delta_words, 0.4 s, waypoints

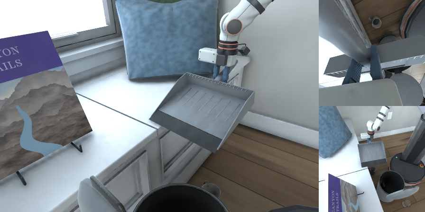R 215 325 702, -4 100 -4, 72 0 -69, 24. Camera 925, -3 50 87, 100 5 0

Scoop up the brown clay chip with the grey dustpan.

R right 14 down 2 near 9 tipnear 3 cw 4 tipleft 3 close 24
